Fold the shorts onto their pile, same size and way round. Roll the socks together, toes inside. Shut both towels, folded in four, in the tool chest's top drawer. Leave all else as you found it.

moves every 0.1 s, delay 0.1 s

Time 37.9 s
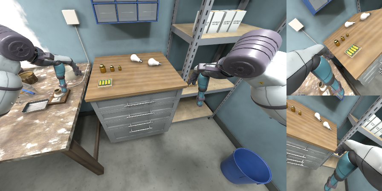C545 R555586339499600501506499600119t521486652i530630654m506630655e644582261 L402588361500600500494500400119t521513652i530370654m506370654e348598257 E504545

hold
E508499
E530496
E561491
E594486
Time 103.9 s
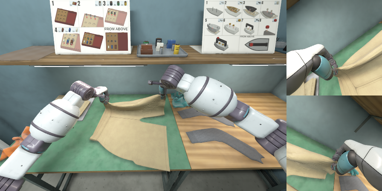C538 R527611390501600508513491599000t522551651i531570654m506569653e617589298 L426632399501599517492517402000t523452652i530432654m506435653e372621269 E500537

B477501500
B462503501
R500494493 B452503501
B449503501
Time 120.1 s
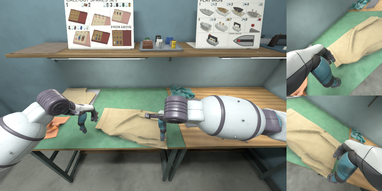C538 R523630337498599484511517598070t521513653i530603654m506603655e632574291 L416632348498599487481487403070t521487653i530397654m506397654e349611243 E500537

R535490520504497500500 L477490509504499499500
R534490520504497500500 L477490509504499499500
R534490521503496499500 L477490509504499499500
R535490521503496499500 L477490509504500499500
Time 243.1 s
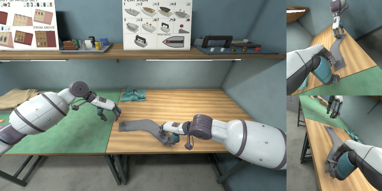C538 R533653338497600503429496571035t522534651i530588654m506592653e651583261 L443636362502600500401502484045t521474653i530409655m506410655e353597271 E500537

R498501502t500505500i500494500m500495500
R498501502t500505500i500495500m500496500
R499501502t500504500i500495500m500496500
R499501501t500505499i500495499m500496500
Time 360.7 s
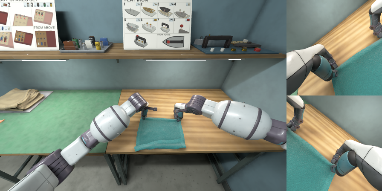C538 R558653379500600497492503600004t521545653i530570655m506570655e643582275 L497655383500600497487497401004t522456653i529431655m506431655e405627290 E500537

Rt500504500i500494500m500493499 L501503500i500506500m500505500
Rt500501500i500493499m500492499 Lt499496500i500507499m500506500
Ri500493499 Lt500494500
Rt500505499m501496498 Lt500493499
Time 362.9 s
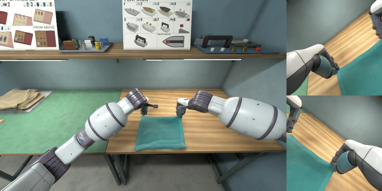C538 R558639377500600505493495600000t520553652i530563655m506558653e647577271 L496640380501600506487506401000t520450653i533443653m506443653e402625290 E500537

Li497493501
L500500500i498495501
Lt502494498i500499499m500499500
R499499499 Lt503497499i501497500
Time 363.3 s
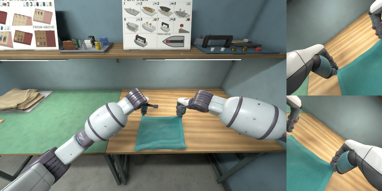C538 R558639376500600505493495600000t520553652i530563655m506558653e647577271 L497640380501600505486505401000t518451653i530440654m506436654e402625290 E500537

R499499498 Lt503498499i501496500m500500501
Li500496500m500500501
Li500496500
Lt502497499i500496500m500501499
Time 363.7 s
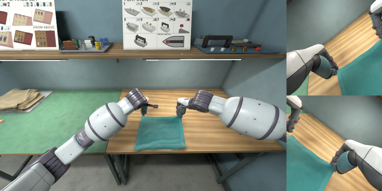C538 R558638376500600505493495600000t520553652i530563655m506558653e647577271 L496640380501600505486505401000t518452653i530440654m506437654e402625290 E500537

R500500500 Li501496500
Li501496500
Li501496500
L501502501t502499499i501492502m500498500
L502504503499500500500t502509500i502486502m500492500
L502506504498500501500t502521501i501473502m500475503
L503506504497500501500t501524501i500473501m500481501
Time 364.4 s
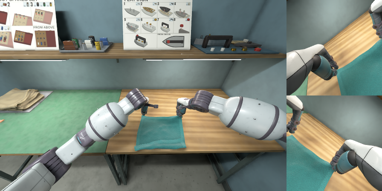C538 R558638376500600505493495600000t520553652i530563655m506558653e647577271 L497642381500600504486504401011t520459653i532428656m506428654e403625291 E500537

L503507504i499482500m500487500
L503506504498499500500t501507500i499491499m500492499
L502507504498499500500
L503506504498499500500i499499499
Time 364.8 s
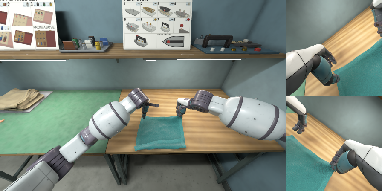C538 R558638376500600505493495600000t520553652i530563655m506558653e647577271 L498644382500600500487500401044t520475653i531410656m506413655e405625292 E500537

L503507503498500500500
L503507504498500500500t501499500i499501499
L502508503498500500500
L501509502
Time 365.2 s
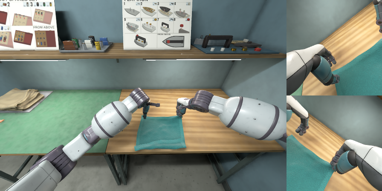C538 R558638376500600505493495600000t520553652i530563655m506558653e647577271 L499647383500600497488497401045t521475653i530410655m506410655e407625292 E500537

L500511500
L500511500
L500511500
L500511500e499501498
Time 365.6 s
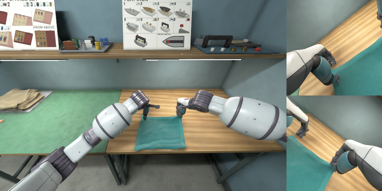C538 R558638376500600505493495600000t520553652i530563655m506558653e647577271 L499652384500600497487497401044t522474653i530410654m506410655e408626292 E500537

L500510500e499500499
hold
hold
hold
L500501499t500499500m500502500
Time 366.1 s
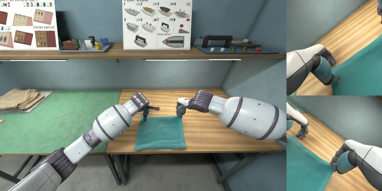C538 R558638376500600505493495600000t520553652i530563655m506558653e647577271 L499655384500600497487497401044t522474653i530410654m506410655e408626291 E500537

L500502498t500495500i500504500m500505500
L499502497m500505500
L499502497t500494500i500505500m500505500
L499502497i500504500m500506500
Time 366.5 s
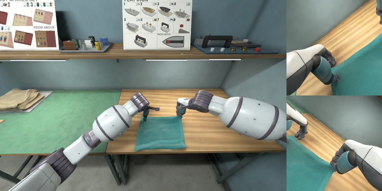C538 R558638376500600505493495600000t520553652i530563655m506558653e647577271 L499655383500600497487497401037t521471653i530413654m506414655e407627291 E500537

L499502497t500496500i500504500m500506500
L499502497t500496500i500504500
L499502497t500495500i500505500m500504500
L499502497t500492500m500506500
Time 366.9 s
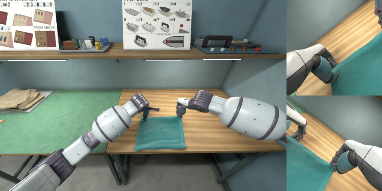C538 R558638376500600505493495600000t520553652i530563655m506558653e647577271 L499655382500600497487497401027t521466653i530418654m506420655e407627290 E500537

L499502498t500496500i500504500
L499502498t500496500i500504500
L499503498t500495500i500504501m500503500
L499503497i500504500m500506500
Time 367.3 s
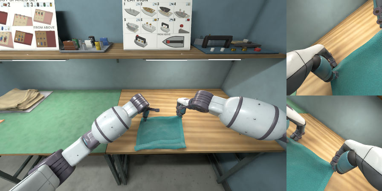C538 R558638376500600505493495600000t520553652i530563655m506558653e647577271 L499655381500600497487497401016t521461653i530423654m506426655e406627289 E500537

L499502497t500495500i500505500
L499503497t500495500i500507500m500506500
L499503498t500495500i500506500m500506500
Lt500495500i500507500m500506500
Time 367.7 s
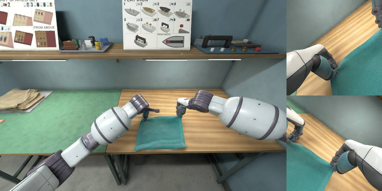C538 R558638376500600505493495600000t520553652i530563655m506558653e647577271 L499655379500600497487497401005t521456653i530429655m506432655e406628289 E500537

Lt500495500i500507499m500507499
L500503500t500499499i500508499
Lt500496499i500505499m500504498
Lt500490497i500508497m501505497
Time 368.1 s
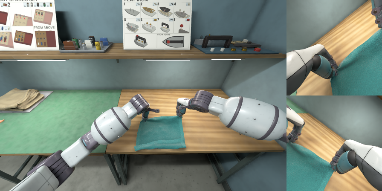C538 R558638376500600505493495600000t520553652i530563655m506558653e647577271 L499655379500600497488497401000t521455654i530434656m505436656e406628289 E500537

Lt501483495i500510496m501507496
Lt502480494i499512495m501508496
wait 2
Lt502481494
L499502500t502477492i500514494m501509495
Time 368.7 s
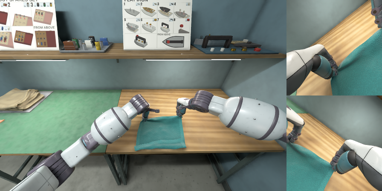C538 R558638376500600505493495600000t520553652i530563655m506558653e647577271 L499655379500600497487497401000t521454654i529435655m506436655e406628289 E500537

L499499500t503474490i500516493m501510495
L499495501t503473490
L500491501i499516493
L500488499
L499483496503500500500
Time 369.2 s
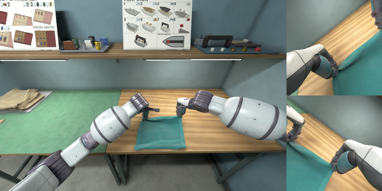C538 R558638376500600505493495600000t520553652i530563655m506558653e647577271 L499652379500600497487497401000t522453654i531436655m506437655e406627289 E500537

L497478494505501500500
L497476493505501500500e490495500
R500497499501500500500 L497476493505501499500e490495500
R500487496503500500500 L497475492505500499500e490496499
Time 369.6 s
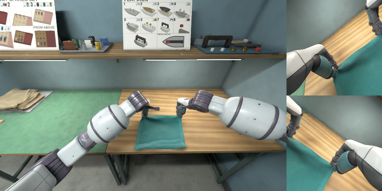C538 R558638376499600505493495600000t520553652i530563655m506558653e647577271 L498644377500600503487503401000t522453654i531436655m506437655e403626289 E500537

R499477491505500500500 L497473490506500499500
R499471490505500500500 L498471490506500500500
R499474490505500500500 L498475491505500500500
R499484495 L498485495
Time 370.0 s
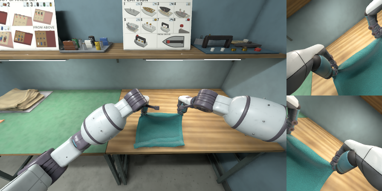C538 R557628373499599512493488599000t520553652i530563655m506558653e650574267 L497630373502599513486513402000t522453654i531436655m506437655e399624289 E500537

hold
hold
hold
hold
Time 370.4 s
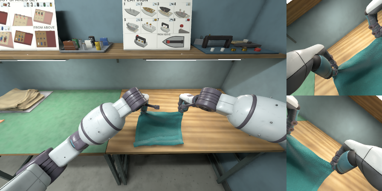C538 R557626372499599514493486599000t520553652i530563655m506558653e651574266 L496628372502599514486514402000t522453654i531436655m506437655e399624289 E500537

hold
hold
Rt503512496i499491496m500501499
hold
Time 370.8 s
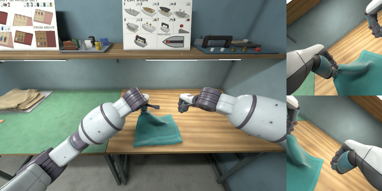C538 R557626372499599514493486599000t520553652i530563655m506558653e651574267 L497628372502599514486514402000t522453654i531436655m506437655e399624289 E500537

Rt503514495i499489495m500500499
Rt503512496i499489495
Rt501505498i500494497m499501500
Rt501497500i500499499m499503501
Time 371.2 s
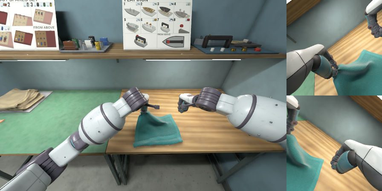C538 R557626372499599514493486599000t520554652i530565655m506561653e651574266 L497628372502599514486514402000t522453654i531436655m506437655e399624289 E500537

Rt500497500m499503501
R499501500t500497500i500499500m500503501
R495507506498498500500t500493501i501505501m499507502
R490513512497496500500t501482501i501514502m499516502
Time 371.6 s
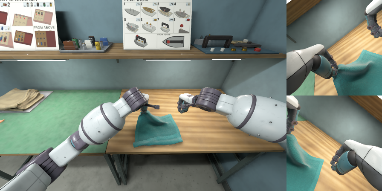C538 R557626372499599513493487599000t520551652i530565655m505564654e650574267 L497628372502599514486514402000t522453654i531436655m506437655e399624289 E500537

R487517515496495500500t501475501i501522501m500519500e488504518
R487518516495495499500t501479500i500522499m501522500
R487517515495495499500t500488500i499515499m501514499
R487516515496495499500i499507499
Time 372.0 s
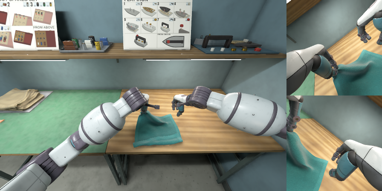C538 R552634379500600506486494599040t521527653i531587655m505586655e646576274 L497628372502599514486514402000t522453654i531436655m506437655e399624289 E500537

R488516515496495499500
R488517515496495500500
R487518515496495500500t501501501i499499500
R488517514496495499500
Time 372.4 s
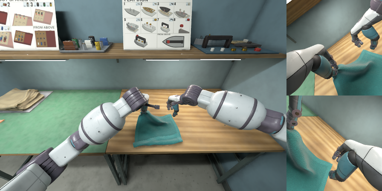C538 R546641385500600499478501598047t521524653i530592655m505591654e639579281 L497628372502599514486514402000t522453654i531436655m506437655e399624289 E500537

R492515509
R497514503500499500500
R500514499
R501513499
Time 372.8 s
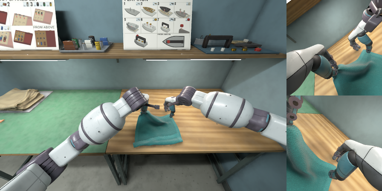C538 R543648388501600496474504597045t521525654i529591655m505591654e634582286 L497628372502599514486514402000t522453654i531436655m506437655e399624289 E500537

R501513500e499502500
R500512500
R500508500
hold
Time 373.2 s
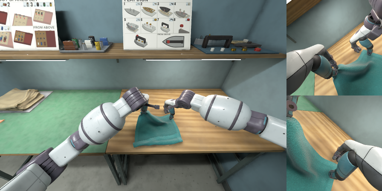C538 R543653388501600497474503597045t521525654i529590655m505591654e633584286 L497628372502599514486514402000t522453654i531436655m506437655e399624289 E500537

Ri501501500
Rt500500499
Rt500503499i501498500m500499500
R500504499t500506500i500495500m500495500
R500504497t500504500
R501504496t500504500
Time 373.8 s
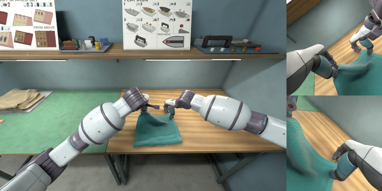C538 R543653388501600497474503597041t521528653i530589655m505588654e634584285 L497628372502599514486514402000t522453654i531436655m506437655e399624289 E500537

R501504496m500499500
R501504497t501507499i500495499m501498499
R501504496t501512498i500491498m501496499
R501504496t502514497i500490498m500495499
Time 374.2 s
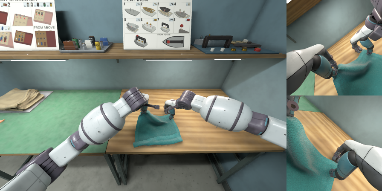C538 R544653387501600497474503597033t521532653i530585654m506585654e634584285 L497628372502599514486514402000t522453654i531436655m506437655e399624289 E500537

R501503497i500492498m500496499
R501503497t501508498i500495499m500496499
R501502497t500505499i500496499
R501502497i500497500m500497500
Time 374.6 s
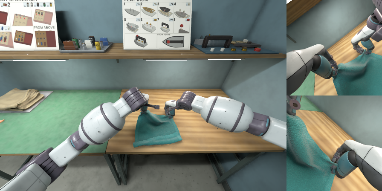C538 R544653386501600497474503597014t522544650i530576652m506580653e635584284 L497628372502599514486514402000t522453654i531436655m506437655e399624289 E500537

R501502497t500503500
R501502497t500503500i500497500m500497500
R501502497t500503500m500497500
R501502497t500503500i500496500m500497500
